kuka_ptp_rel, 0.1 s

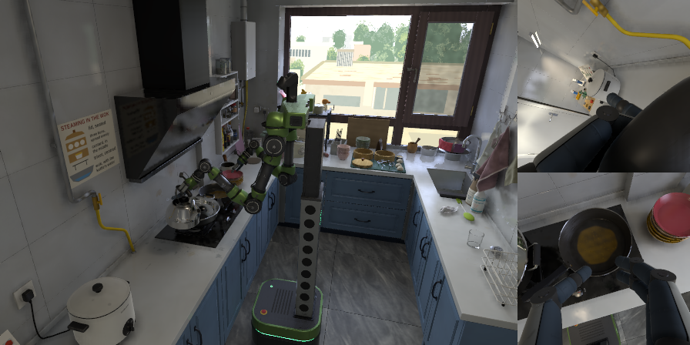R joints 29 -8 132 48 -97 80, 481 -321 487, 56 -14 -82, -24 -97 0, 34, tips 0 -26 145, 12 25 146, -12 25 147. L joints 8 12 124 -13 -98 63, 588 422 617, 48 81 -33, 29 -50 -81, 0, tips 0 13 145, 12 34 58, -12 33 57. Torso joints 768. Base. Camera -236 1931 1437, 21 -90 -38, -97 -23 0

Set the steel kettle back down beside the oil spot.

R: GRIP(34.2)
L: PTP_REL {A1 0.43, A2 -0.60, A3 -2.33, A4 -2.09, A5 1.28, A6 1.85}
L: SET_middle({middle_x 0.0, middle_y 4.0, middle_z 1.0})
